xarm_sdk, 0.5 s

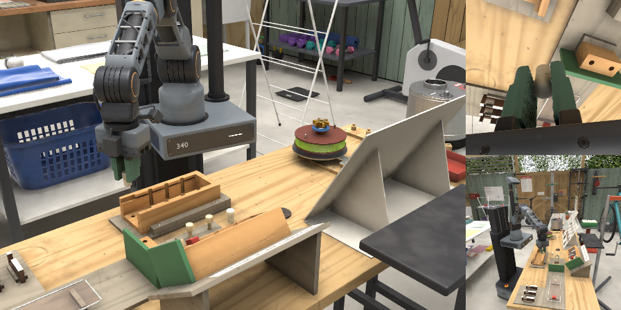R 524 -288 166, 1 -1 -100, 73 68 0, 17. Base. Camera 1475 -488 630, -83 38 -41, 43 90 -2
arm.set_servo_cartesian([523.8, -288.3, 166.2, 179.9, 0.7, 132.8])
arm.set_gripper_position(157)
base.move(0.0, 0.0, 0.0)

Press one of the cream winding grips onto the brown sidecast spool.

arm.set_servo_cartesian([480.5, -152.1, 193.7, 179.7, 0.2, 132.7])
arm.set_gripper_position(3)
base.move(0.1, 0.0, 0.0)
